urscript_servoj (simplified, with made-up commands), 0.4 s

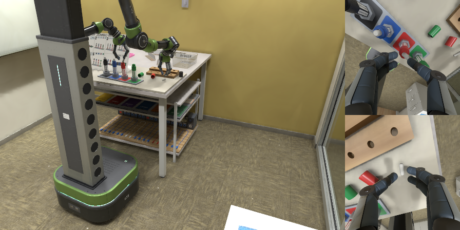R joints 10 12 72 40 -83 88, 542 -233 818, 0 0 -100, -23 -97 0, 20, tips 0 -19 146, 12 18 147, -12 18 147. L joints -25 -13 118 21 -68 148, 395 32 934, 3 -3 -100, 57 -82 4, 19, tips 0 19 145, 12 -18 147, -12 -18 147. Torso joints 731. Base. Camera -1124 -1146 1437, 80 40 -45, 46 -89 2
right: servoj([0.1769, 0.2124, 1.2528, 0.7022, -1.4532, 1.5409])
right: rq_move(215)
right: set_thumb([0.000, -0.019, 0.146])
right: set_index([0.012, 0.018, 0.147])
right: set_middle([-0.012, 0.018, 0.147])
left: servoj([-0.4291, -0.2219, 2.0605, 0.3749, -1.1922, 2.5817])
left: rq_move(216)
left: set_thumb([0.000, 0.019, 0.145])
left: set_index([0.012, -0.018, 0.147])
left: set_middle([-0.012, -0.018, 0.147])
set_torso([0.731])
set_base([0.000, 0.000, 0.0000])

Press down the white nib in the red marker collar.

right: servoj([0.1773, 0.2083, 1.2637, 0.7018, -1.4579, 1.5445])
right: rq_move(214)
right: set_thumb([0.000, -0.020, 0.145])
left: servoj([-0.4391, -0.2071, 2.0926, 0.3437, -1.2719, 2.6177])
left: rq_move(212)
left: set_thumb([0.000, 0.021, 0.148])
set_base([0.000, 0.000, 0.0003])
